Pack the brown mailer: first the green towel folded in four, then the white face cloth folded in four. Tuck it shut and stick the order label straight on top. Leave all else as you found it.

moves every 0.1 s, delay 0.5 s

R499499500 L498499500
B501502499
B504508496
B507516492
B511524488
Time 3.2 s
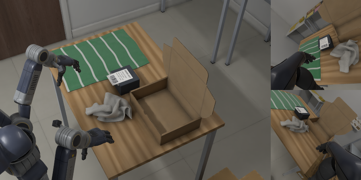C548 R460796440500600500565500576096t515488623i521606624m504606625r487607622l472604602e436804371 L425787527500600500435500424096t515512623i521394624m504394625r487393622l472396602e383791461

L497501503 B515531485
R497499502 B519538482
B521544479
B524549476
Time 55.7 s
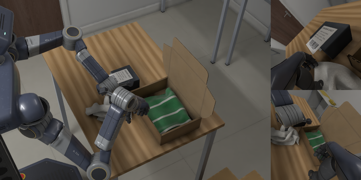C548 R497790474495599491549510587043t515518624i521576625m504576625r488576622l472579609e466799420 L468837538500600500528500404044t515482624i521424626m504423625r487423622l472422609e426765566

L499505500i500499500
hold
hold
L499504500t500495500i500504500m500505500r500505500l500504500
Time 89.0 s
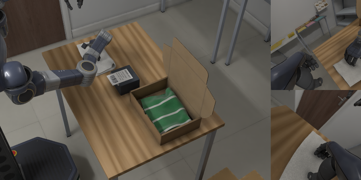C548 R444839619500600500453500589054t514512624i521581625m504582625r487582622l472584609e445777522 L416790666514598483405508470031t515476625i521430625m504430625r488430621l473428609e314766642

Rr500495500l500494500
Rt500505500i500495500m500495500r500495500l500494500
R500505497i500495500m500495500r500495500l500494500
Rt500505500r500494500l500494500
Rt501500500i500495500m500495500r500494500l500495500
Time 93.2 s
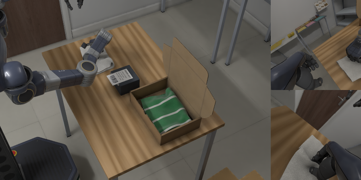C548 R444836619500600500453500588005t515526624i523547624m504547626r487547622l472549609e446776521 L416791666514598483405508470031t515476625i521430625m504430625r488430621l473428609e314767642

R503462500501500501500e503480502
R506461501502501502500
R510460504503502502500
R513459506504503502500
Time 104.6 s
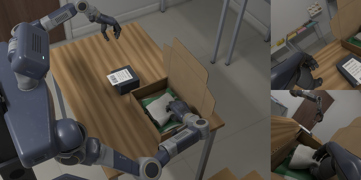C548 R541826506477586545460450577029t515525624i521569625m504568625r487566622l472570610e510792414 L470791600514598483406508468031t515476625i521430625m504430625r488430621l473428609e369767575

R502471490500507500500r500501500 L505497496499500500500
R500471490499511500500e498498475 L511495494497499499500
R498471490498515500500t500499500i500501500m500501500r500501500l500501500e496499471 L518493491495499499500
R497471490499517500500e494500471 L526491488494499498500
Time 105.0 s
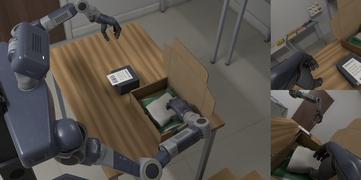C548 R542820504477586545460450577031t515524624i521570625m504570625r488570622l472572609e511791412 L470791600514598483406508468031t515476625i521430625m504430625r488430621l473428609e369767575

R497472491499518500500r500501500 L533489485492499498500
R497472491499518500500m500501500l500501500 L539487483490498498500
R497472491499518500500t500499500i500501500r500501500 L543486481489498497500
R497472492499518501500 L545485480489498497500e538493504
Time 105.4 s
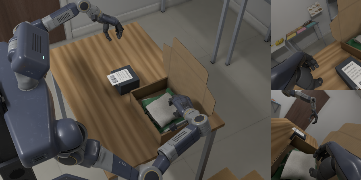C548 R543808500485588546473452583031t515524624i521570625m504570625r488570621l472572609e510790401 L475789598515597479406508467031t515476625i521430625m504430625r488430621l473428609e373766577

R497471493498517501500m500501500l500501500e503479481 L545486481489498497500e539491502
R499471494498517500500e505474484 L546486485489497497500
R501470496499518500500e506472489 L547487489488497496500
R503470499499518501500 L548489494486496496500
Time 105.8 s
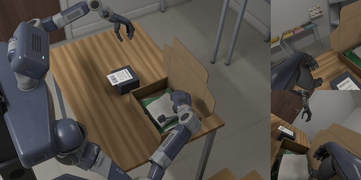C548 R542796497498588547497453588033t515523624i521571625m504571625r488571622l472573609e507789389 L493784591519592465407506464031t515476625i521430625m504430625r488430621l473428609e387764580

R506469502499518501500 L546491499486495495500
R508469504499518501500 L538493501489496496500
R508468505499518501500 L526495501492497497500
R509467506499518500500e512467517 L512496500496498498500
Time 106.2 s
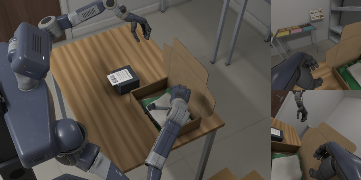C548 R543783494510590543521456587034t515522624i521571625m504572625r488572622l472574609e509778382 L514777584524583450408503460031t515476625i521430625m504430625r488430621l473428609e405760580

R510467507499518500500e511465521 L502498500
R510467507500518501500e509466524
R511468508500518501500e507465526
R514472513499518500500
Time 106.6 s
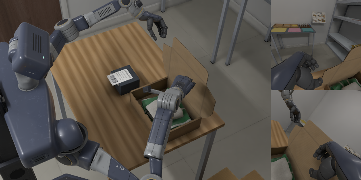C548 R547770496520591537545458579034t515522624i521571625m504572625r488572622l472574609e513765384 L531774583531572438411500455031t515476625i521430625m504430625r488430621l473428609e422760575

R517476520499517500500
R521483529500515499500
R523489534501513499500 L499499499
R519493531501510499500
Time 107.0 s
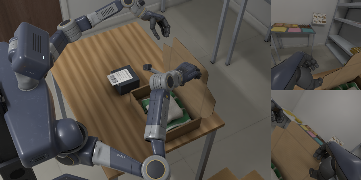C548 R552756499529591529565459564034t515522624i521571625m504572625r488572622l472574609e517749393 L532774584532571437411500454031t515476625i521430625m504430625r488430621l473428609e423760575

R514496523500507499500e497492533
R507498510500504499500
hold
R500500498
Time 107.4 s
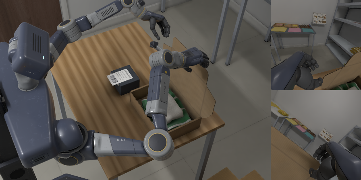C548 R562747511535591522578459547034t515522624i521571625m504572625r488572622l472574609e519740413 L532774584532571437411500454031t515476625i521430625m504430625r488430621l473428609e423760575

hold
hold
hold
hold
